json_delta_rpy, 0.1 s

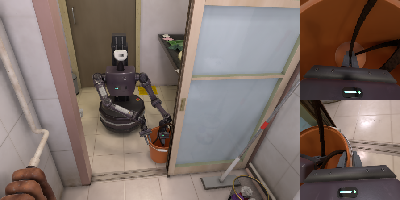R 600 235 242, 65 29 -70, 27 -95 -14, 20. L 582 373 178, 40 -2 -91, -8 -100 -1, 4. Camera 1818 22 1556, -82 13 -56, 13 99 4

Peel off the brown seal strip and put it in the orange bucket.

{"right": {"grip": 0.13}, "left": {"position": {"x": -1.1, "y": -0.1, "z": -14.1}, "rotation": {"roll": 0.1, "pitch": 1.7, "yaw": -0.7}, "grip": 0.00}}
